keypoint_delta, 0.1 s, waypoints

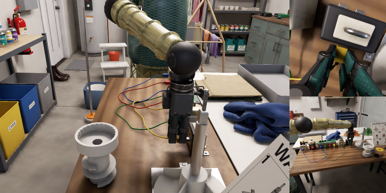R 104 387 563, 0 100 -1, 2 -1 -100, 18. Base. Camera 1242, 1 42 91, 100 -2 0

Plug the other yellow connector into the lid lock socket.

R512500499500501485499501520 B500500500
